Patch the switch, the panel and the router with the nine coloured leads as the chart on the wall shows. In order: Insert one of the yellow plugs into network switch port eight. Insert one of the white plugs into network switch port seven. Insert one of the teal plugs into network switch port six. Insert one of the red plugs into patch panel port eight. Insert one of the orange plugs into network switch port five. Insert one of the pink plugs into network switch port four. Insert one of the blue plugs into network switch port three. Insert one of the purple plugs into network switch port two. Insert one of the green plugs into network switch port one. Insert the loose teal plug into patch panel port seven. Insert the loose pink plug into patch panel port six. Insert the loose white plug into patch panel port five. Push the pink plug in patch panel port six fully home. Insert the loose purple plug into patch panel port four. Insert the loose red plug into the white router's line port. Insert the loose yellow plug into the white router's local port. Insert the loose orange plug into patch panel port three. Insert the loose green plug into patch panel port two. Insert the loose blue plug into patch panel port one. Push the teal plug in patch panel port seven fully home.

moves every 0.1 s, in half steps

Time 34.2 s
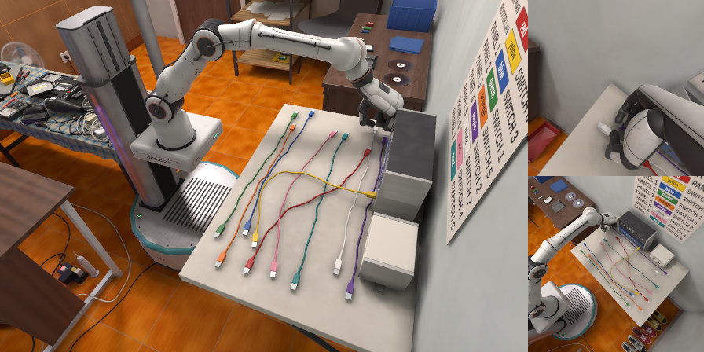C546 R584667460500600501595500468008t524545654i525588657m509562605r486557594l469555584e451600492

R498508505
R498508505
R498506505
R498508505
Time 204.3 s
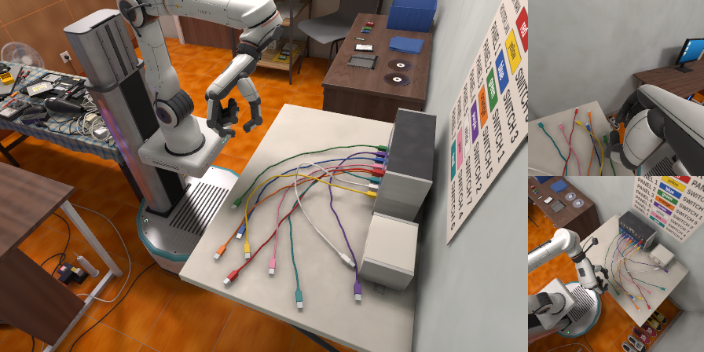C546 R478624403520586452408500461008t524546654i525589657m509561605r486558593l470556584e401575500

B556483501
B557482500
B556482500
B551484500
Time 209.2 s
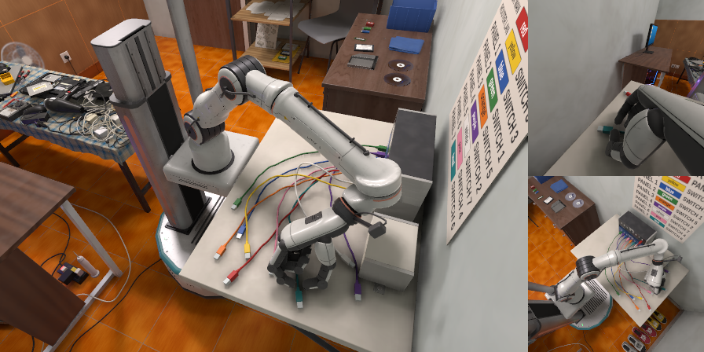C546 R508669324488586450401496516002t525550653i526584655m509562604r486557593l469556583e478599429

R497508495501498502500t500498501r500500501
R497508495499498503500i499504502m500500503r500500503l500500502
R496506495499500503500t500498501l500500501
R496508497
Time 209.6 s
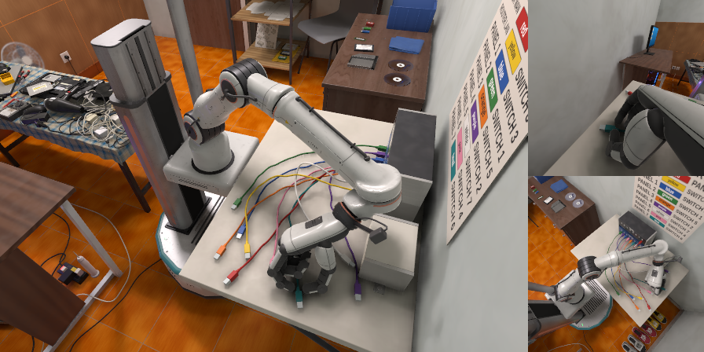C546 R508671323487585450401494515004t525548654i525585656m509562605r486557594l470556584e479601427

R498508496
R498506496
R498504496
hold
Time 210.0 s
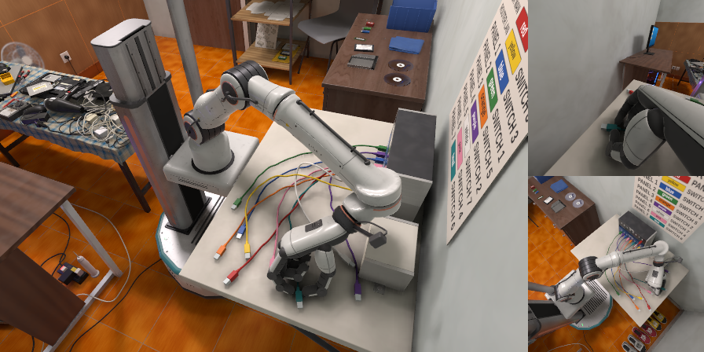C546 R507673322487585450401494515004t525549654i525586657m509562605r486557594l470556585e479602427

hold
R498498501
R500496500
R500494500t499498501
R498496501
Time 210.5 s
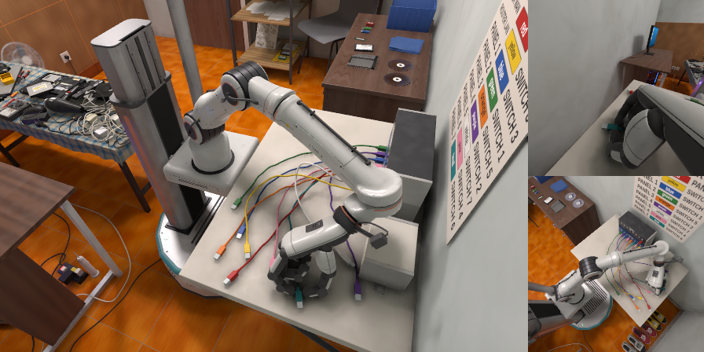C546 R508672322487585450401494515005t524548655i525586657m509562605r486557594l470556585e479602426

Rt500499500
Rt500501500
Rt500504500i500497500
Rt500505500i500495500
Rt500505500
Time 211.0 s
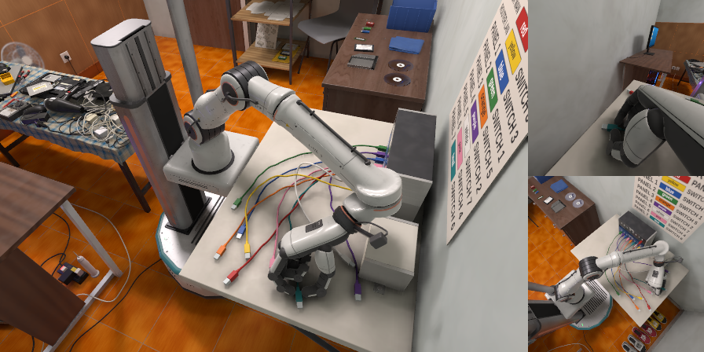C546 R507672322487585450401494515000t524551655i525583657m509561605r486557594l470556585e479602426

Rt500499500i500499500
Rt501503497i501495497m500500499r500500498l500500498
Rt501508495i502491494m500500496r500500496l501500496
Rt502513494i503487493m500499495r500500496
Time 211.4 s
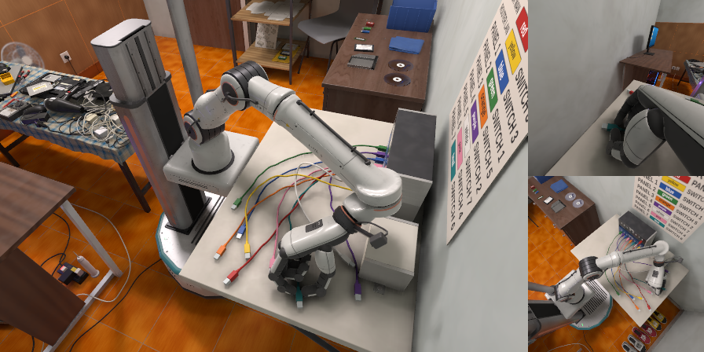C546 R507672322487585450401494515000t524551654i526581656m509561603r486557591l470556582e479602426

R498496501i502489495m500500495r500500496l501501496
R499492503i502489495m500500495r500500496l501501496
R499486503m500500495r500500496
R499480503m500500496r500501496l500501497
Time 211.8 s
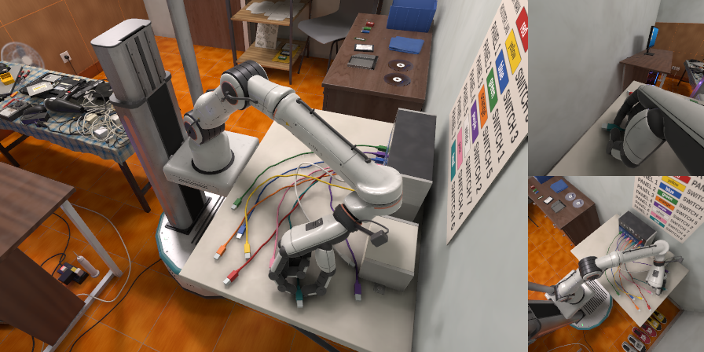C546 R507671322487585450401494515000t525551654i526581656m509561596r486557586l470557578e479602427

R498474501t501513494m500500496r500501496l500501497
R498470501m500500496r499501496l500501497
R498472501
R498474501m500501497r499501497l500501497
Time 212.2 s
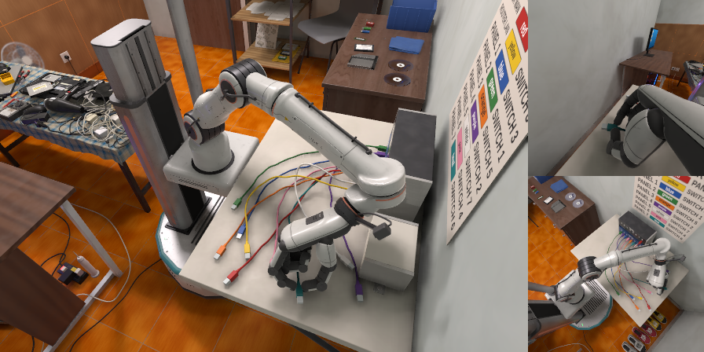C546 R507665322487585450401494515000t524552654i526581656m509561592r486558582l470558575e478601427

R498484501
hold
Rt502512494m500502498r500502499l500501499
hold
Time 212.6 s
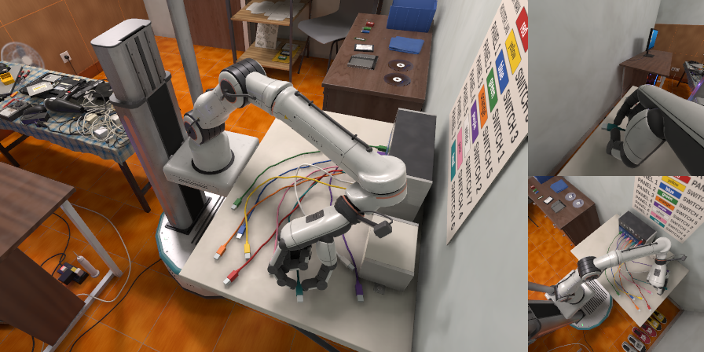C546 R507664322487585450401494515000t525552654i526581656m509563589r486559580l469559572e478601427

R498496505
R493482523500492500500
R489466543500482500500
R483450563500474500500
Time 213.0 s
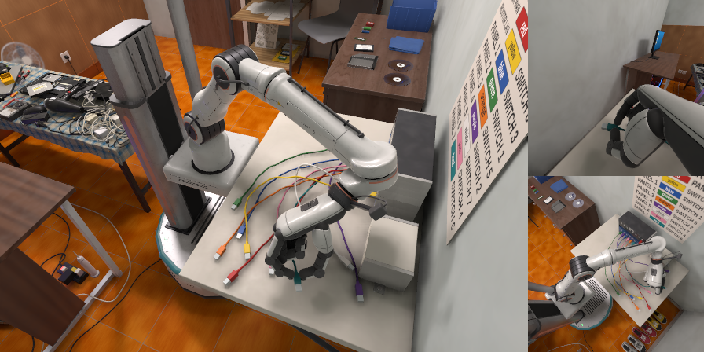C546 R506659328492585448400494506000t525552654i526581656m509564589r486560580l469560572e474594433

R483444577502472499500
R485442586502468499500
R489444589503466501500
R494448596503466501500
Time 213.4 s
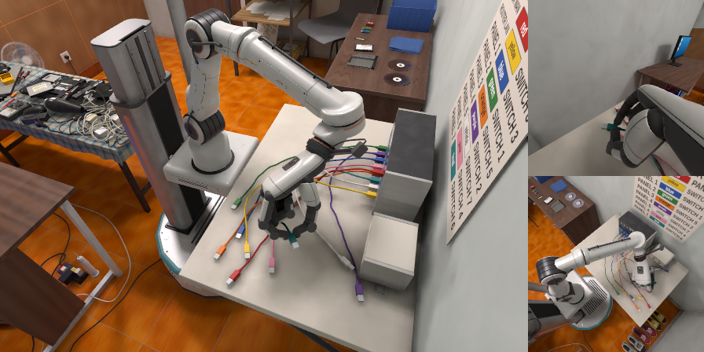C546 R504647347505586448402494480000t525552654i526581656m509564589r486560580l469560572e457580454

R501454597503466501500
R509462595503466501500
R517468596503466501500
R525478596504468500500
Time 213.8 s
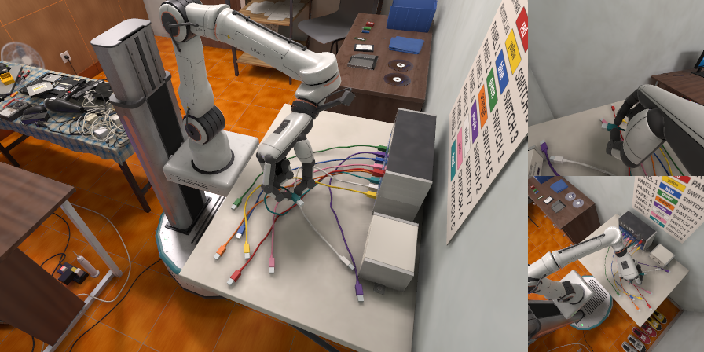C546 R507639368518586452411493455000t525552654i526581656m509564589r486560580l469560572e439575470

R534488597504468500500
R543496592503468501500
R550500587502470499500
R559502583504468498500
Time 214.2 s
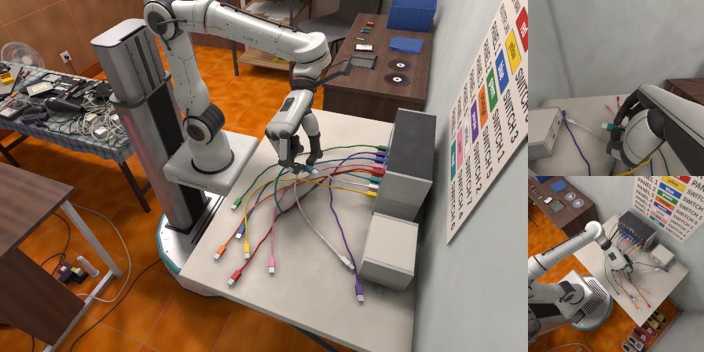C546 R518639389529586458424493435000t525552654i526581656m509564589r486560580l469560572e427575476

R566504575504468500500
R579508556504472500500
R592512532504474500500
R598514507504480498500
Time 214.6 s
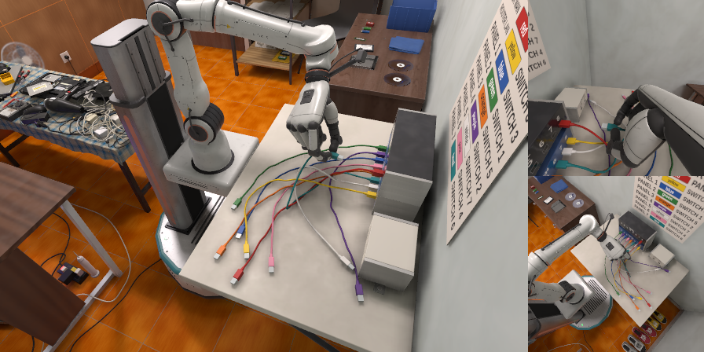C546 R536641400535587466439493421000t525552654i526581656m509564589r486560580l469560572e429575474

R594512489502486499500
R581510480502490499500
R567508477501494497500
R549504481
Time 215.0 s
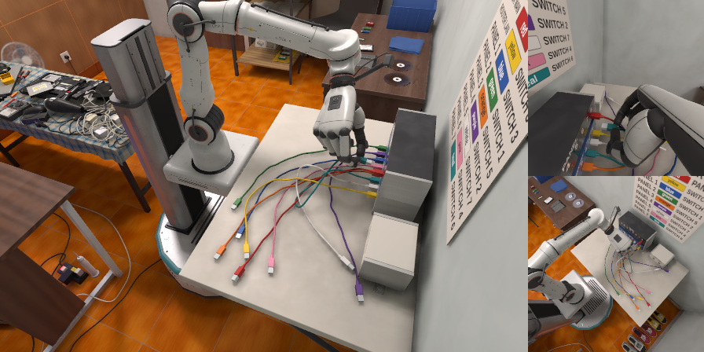C546 R551643397537588468444494418000t525552654i526581656m509564589r486560580l469560572e444575471

R535502486
R517500490
hold
hold
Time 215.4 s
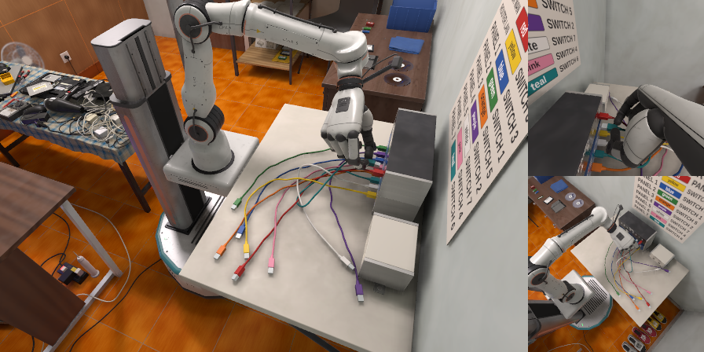C546 R556644395538587469444494417000t525552654i526581656m509564589r486560580l469560572e448576469

hold
hold
hold
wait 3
R505498496504500503500
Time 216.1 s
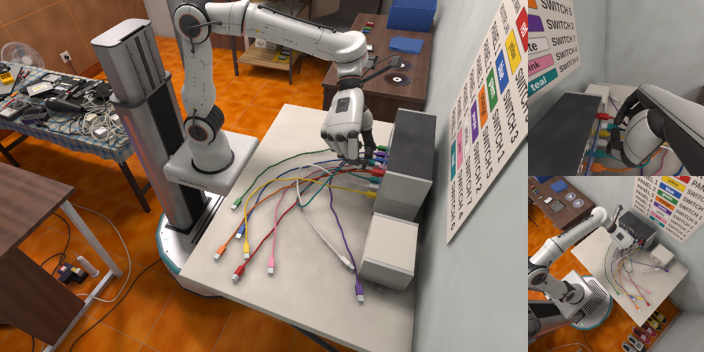C546 R556644395538587468444494417000t525552654i526581656m509564589r486560580l469560572e448576470

R512496492505502506500
R510498493505502506500
R505498497
hold
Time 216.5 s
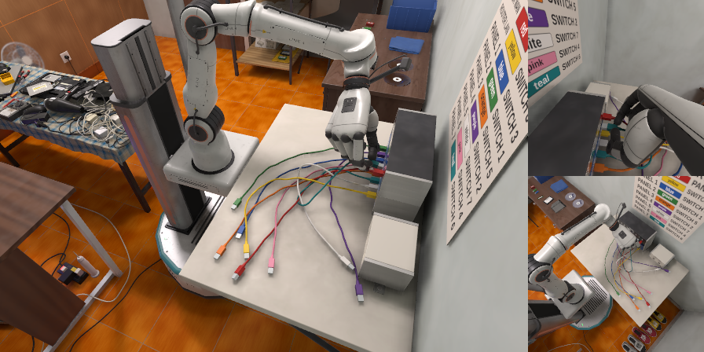C546 R558644394534589471443495418000t525552654i526581656m509564589r486560580l469560572e452577468

hold
hold
hold
hold
R499498498497500499500
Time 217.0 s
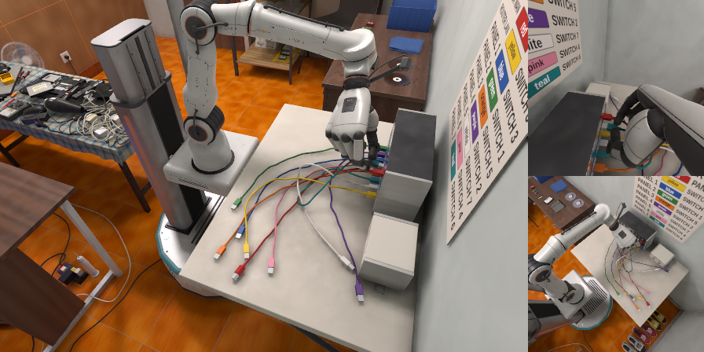C546 R558643394534589471443495418000t525552654i526581656m509564589r486560580l469560572e452577468

R501498497
R502500499
R504500498
R504498498
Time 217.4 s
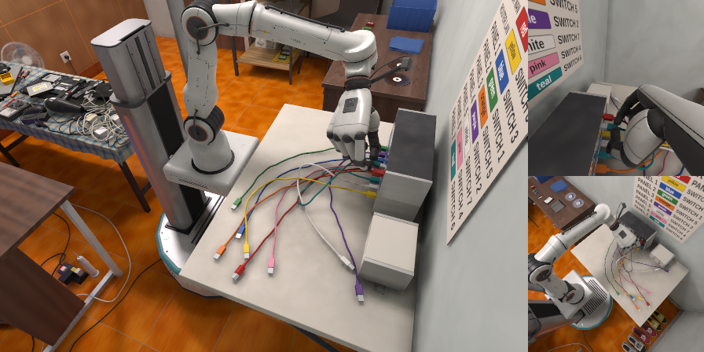C546 R559643393535589470443494418000t524552654i526581656m509564589r486560580l469560572e453577468

R502498499
R504498498
R505500497
R507500497499502498500
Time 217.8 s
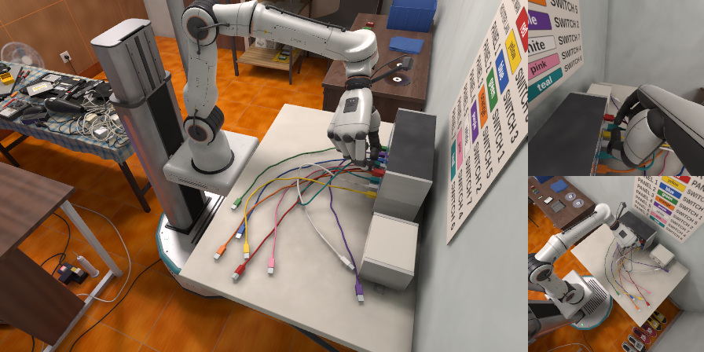C546 R559643393535589470443494418000t523552654i526582656m509564589r486560580l469560572e453577468

R500500500500500500500
R498500501t504512494r500501499
hold
hold
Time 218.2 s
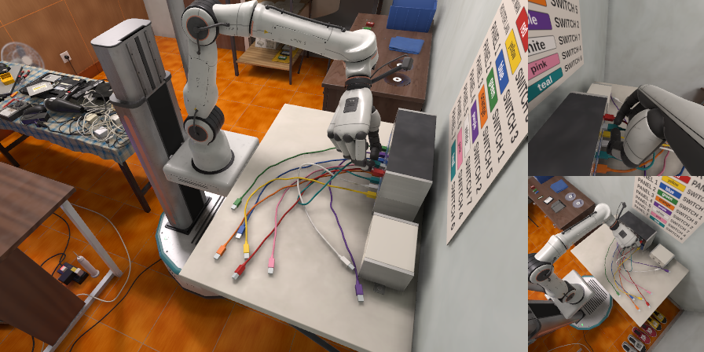C546 R559643393535589470443494418000t524552654i526582656m509564589r486561579l469560572e453577468

hold
hold
R492500502
R488500503
R490500502
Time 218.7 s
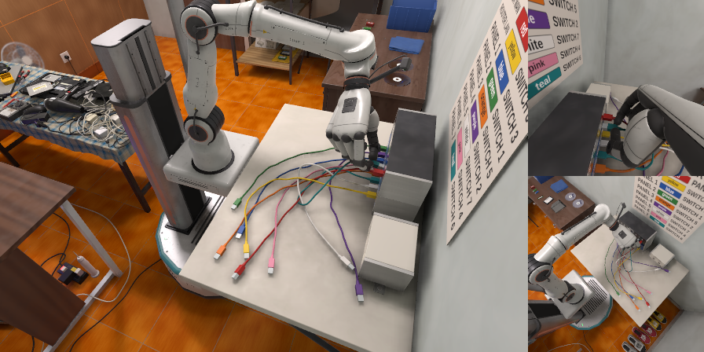C546 R558643393535589470443494418000t525552654i526582656m509564589r486561579l469560572e452577468

R496500500500502500500
R499502498
R502500499
Rt502513495i502487494
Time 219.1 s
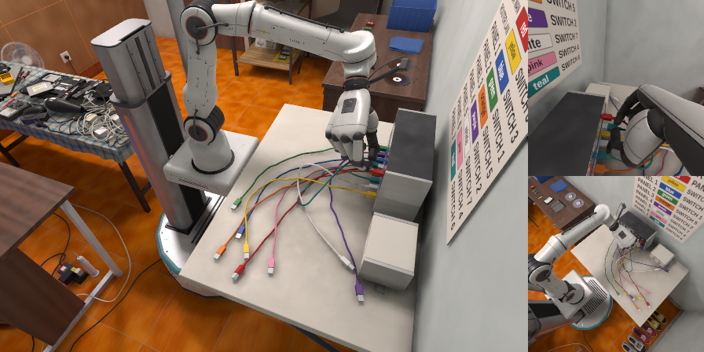C546 R558644393534589470443494418000t525552654i526582656m509564589r486561579l469560572e452577468

hold
hold
hold
R496498500500498496500
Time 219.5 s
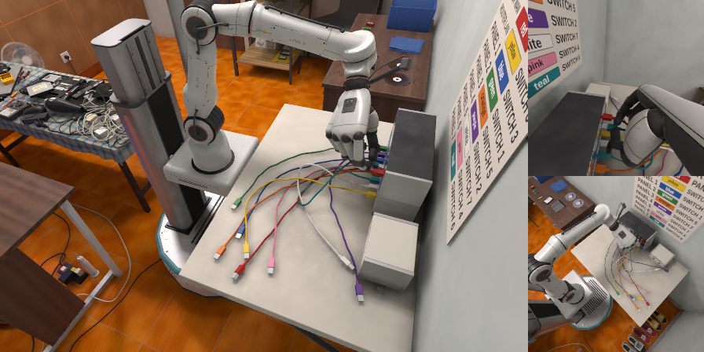C546 R558644393534589470443494418000t524552655i527581657m509564589r486561579l469560572e453577468

R495498503498498492500
hold
R500498500
hold
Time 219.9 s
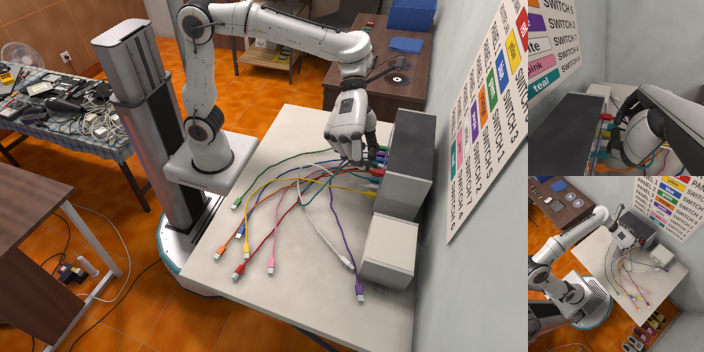C546 R558644394538587469443496418000t524552655i527581657m509564589r486561579l469560572e450576469

hold
hold
hold
R499498498499498498500
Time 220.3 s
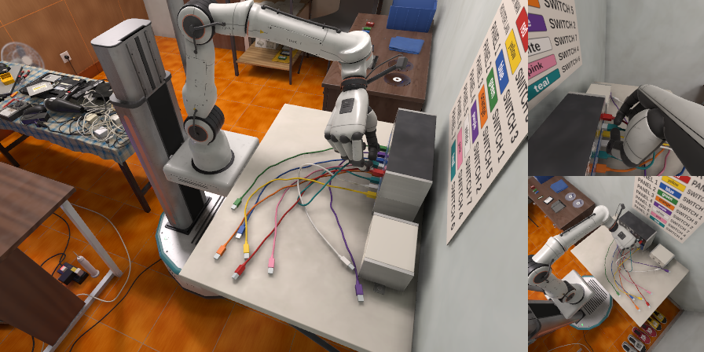C546 R558644393538587469443496418000t524552655i527581657m509564589r486561579l469560572e450576469

R501498497498498496500
hold
R500500500
R502500499
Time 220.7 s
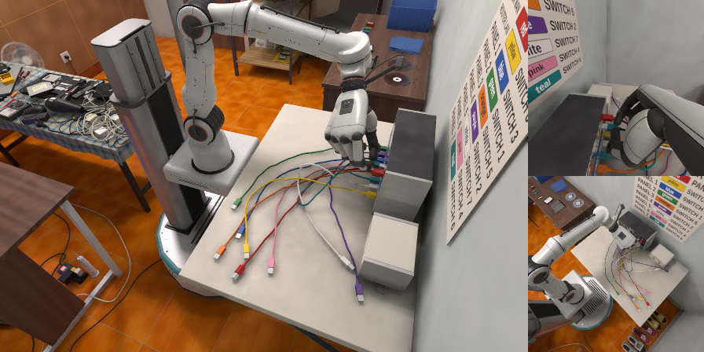C546 R559643393539587469444496417000t524552655i527581657m509564589r486561579l469560572e450576469

hold
hold
R502498499
hold
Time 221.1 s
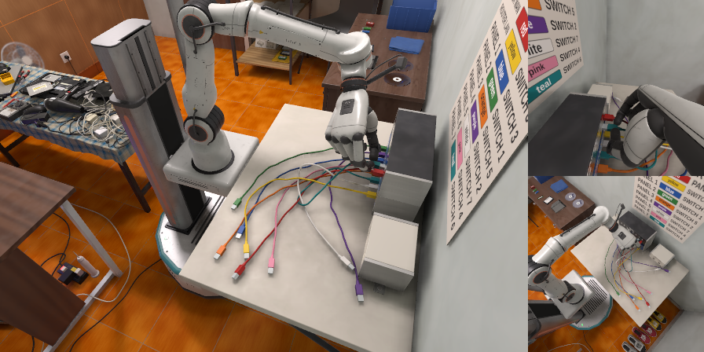C546 R559644393539587469444496417000t524552655i527581657m509564589r486561579l469560572e450576469

R498498501
hold
hold
R499500498
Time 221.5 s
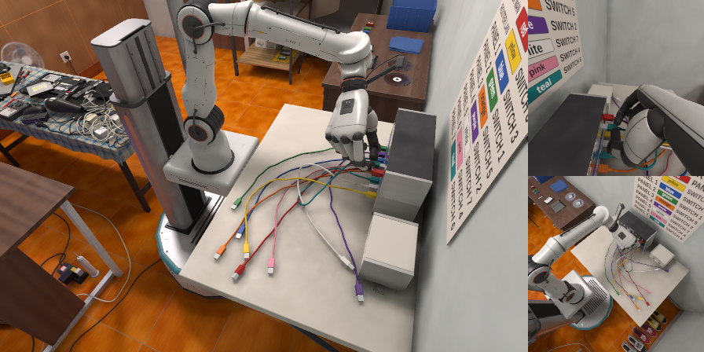C546 R559643393539587469444496417000t524552655i527581657m509564589r486561579l469560572e450576469

hold
hold
R492498502
R488498503
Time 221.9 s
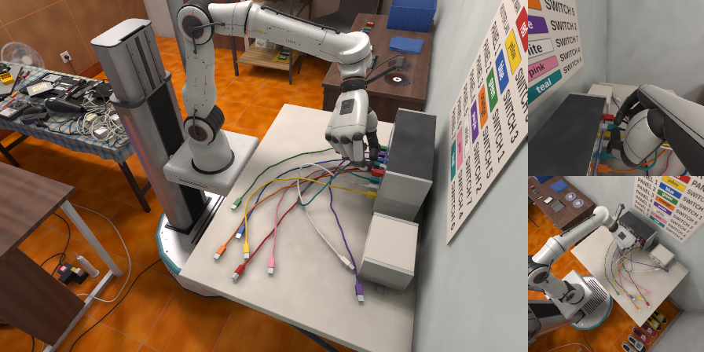C546 R559644393539587469444496417000t524552655i527581657m509564589r486561579l469560572e450576469

R491498504
R497498504
R503496501
R504498498
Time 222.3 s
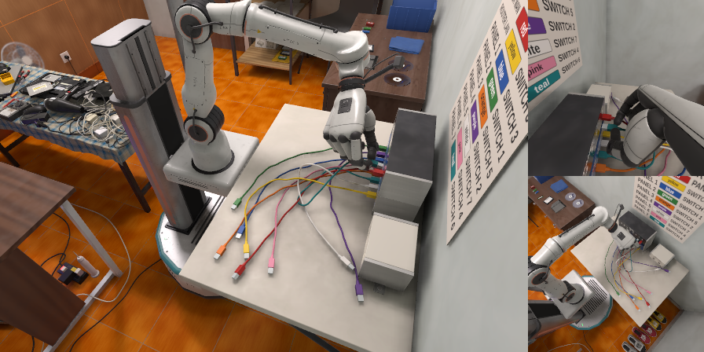C546 R558643394539586469444496417000t524552655i527581657m509564589r486561579l469560572e449576469

hold
hold
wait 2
R500496500498502496500
hold
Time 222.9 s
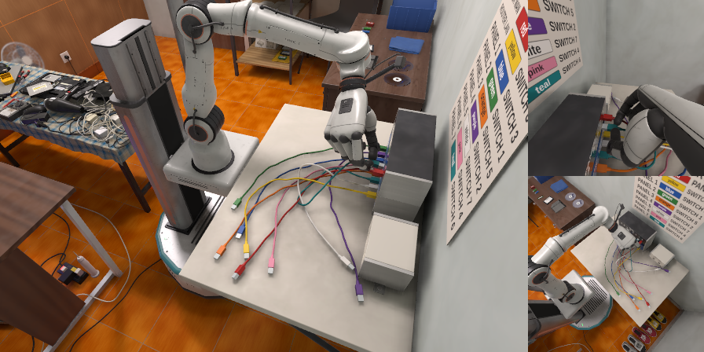C546 R559643393540586468443496418000t524552655i527581657m509564589r486561579l469560572e449576469

R502498499499502498500
hold
hold
R500498500
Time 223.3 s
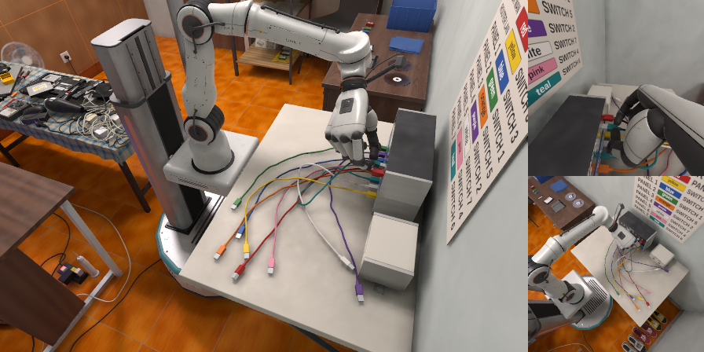C546 R559643393540586468443496418000t524552655i527581657m509564589r486561579l469560572e450576469

R502498499
hold
hold
R500498500
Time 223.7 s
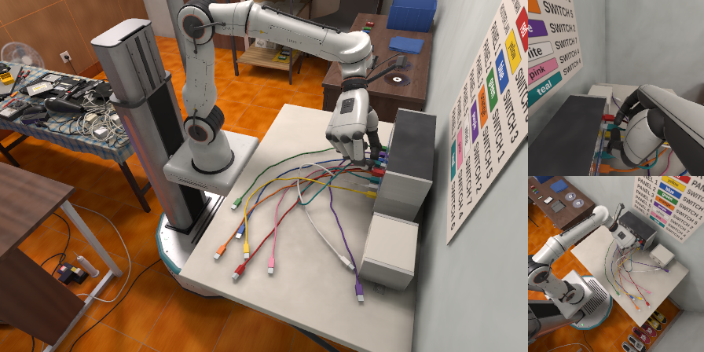C546 R560643393540586468443496418000t524552655i527581657m509564589r486561579l469560572e450576469

hold
hold
hold
hold
hold
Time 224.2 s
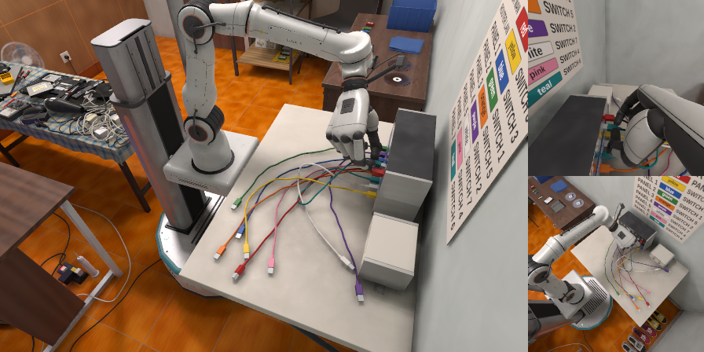C546 R560643393540586468443496418000t524552655i527581657m509564589r486561579l469560572e451576469

hold
R499498498
R501498497
hold
R504498498
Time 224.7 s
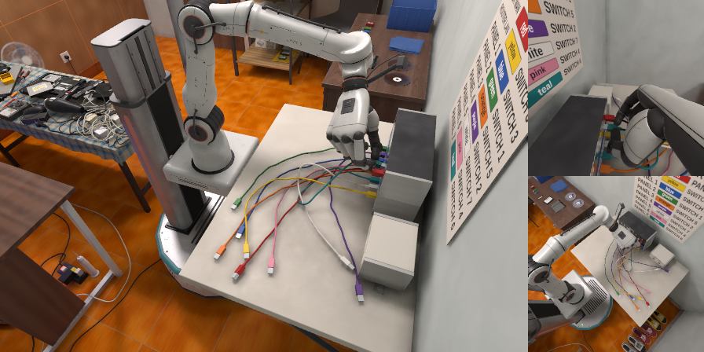C546 R560643393540586468443496418000t524552655i527581657m509564589r486561579l469560572e451576469

hold
R505500497
R507500497499500498500
R507500497
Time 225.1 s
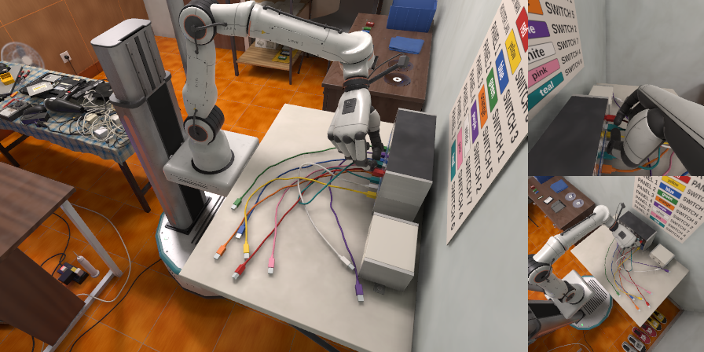C546 R561643393541585467442496418000t524552655i527581657m509564589r486561579l469560572e452576468

R505500497
hold
hold
hold
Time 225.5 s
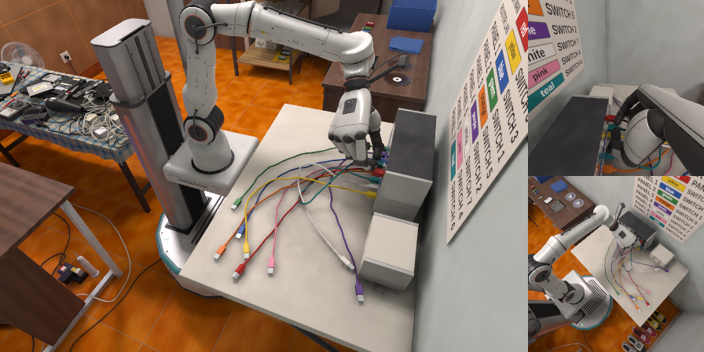C546 R561643393541585467442496418000t523552655i526581657m509564589r486561579l469560572e452577468

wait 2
R501500497t502510495i501489495
R497498499500500500500t501503498i501496498
R492500502t500499500i500501500
R488502503t500499500
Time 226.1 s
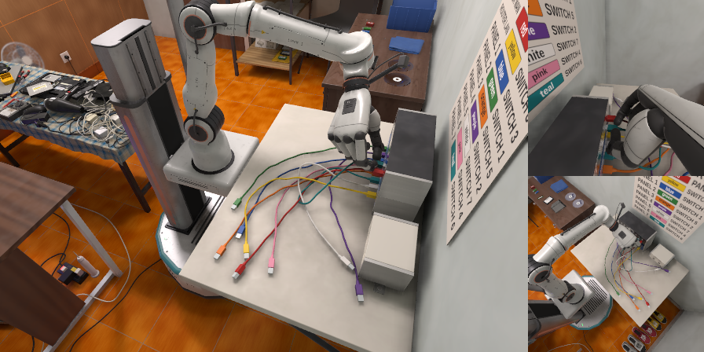C546 R561643393541585467442496418001t524551655i527582657m509564589r486561579l469560572e451576469

R486504502t500498500i500502500
R484504503t500498500i500503500
R484504503t500497500i500503500
R486504502m500499505r500499502l500499502
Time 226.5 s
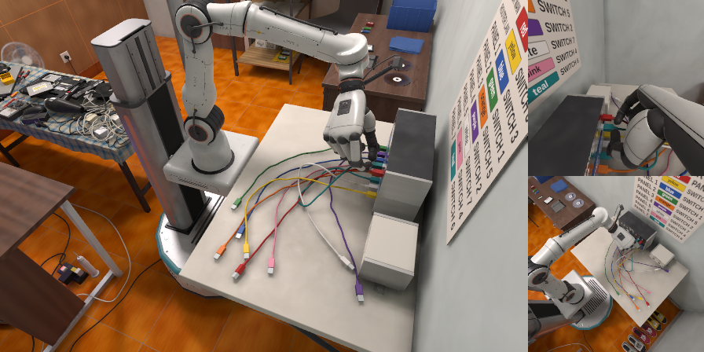C546 R558644393541585467442496418004t523549655i527584657m509564589r486561579l469560572e449576469

Rt501499500i499502500m500499508r500497509l501497508
Ri498502500m500499508r500499507l501498505
Rm500500509r500499504l501498508
Rm500500508r500500503l501499506
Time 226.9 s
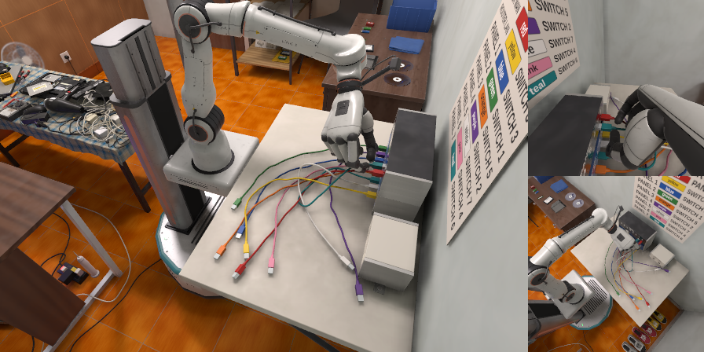C546 R557644393541585467442496418005t524548655i525586656m509563598r486559587l469557578e448576469

Rm500498506
Rm499500503r500500503
Rm499500502r500500503l500500501
Rt500503500i500498500r500499504l500500501
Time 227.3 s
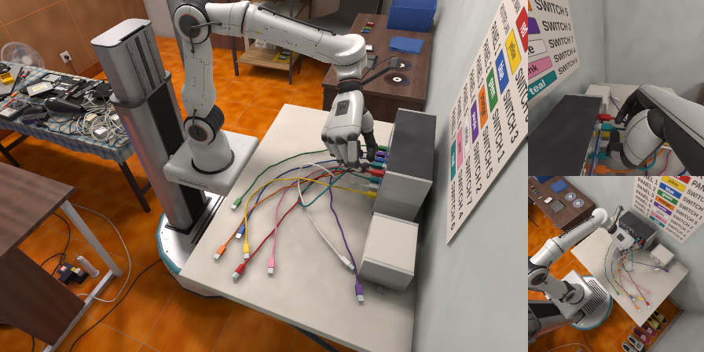C546 R557644393541585467442496418005t524548655i525586656m509562604r486558590l470556584e448576469

R497504499t500505500i500495500
R497506499m500500501
R498506501t500504500i501495500
Rt500498500i501495500
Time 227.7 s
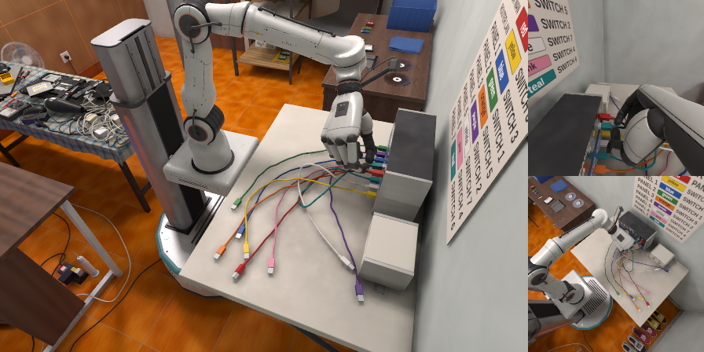C546 R557645393541585467442496418000t524553655i526582657m509562605r486557593l469556584e448576469

R502498499i501495500
R505494497i500495500
R509494496i500495500
R509494496500498500500t500503499i500498499
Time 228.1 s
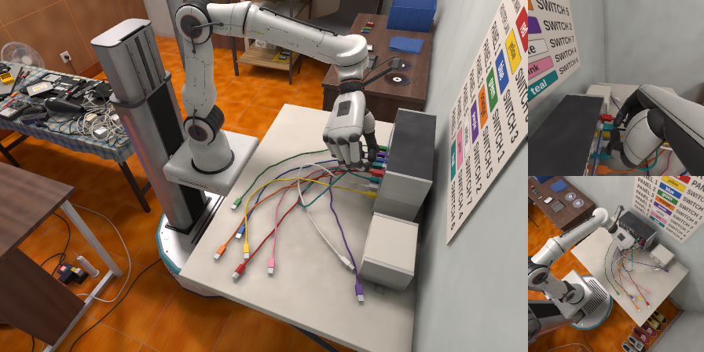C546 R558644393541585467442496419000t524550655i526578658m509562605r486557593l469556584e449576469

R509496496t501506498i501496497m500500498r500500498l501500498
R513496494t501507498i501495497m500500496r500500496l501500497
R514498493i501493497m500500495l501500496
R516498492t501507498m500500496r500501496l500501497
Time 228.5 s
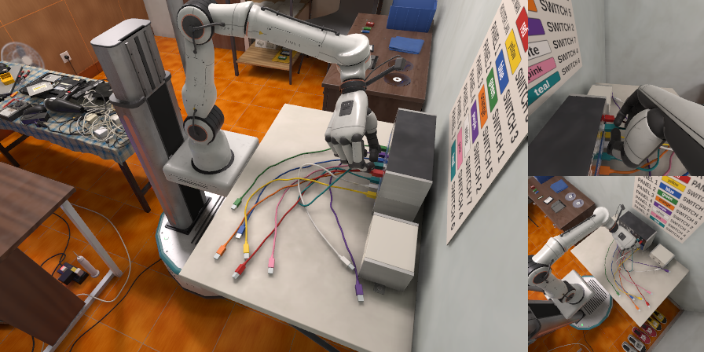C546 R559644392541585467442496418000t523552654i526580658m509562601r486557590l470556581e450576469

R516500492t502507497i502491496m500500496l500501497
R514502496t503508497r499501497
hold
Rt503509497i502489495m500501498r499501498l500500498
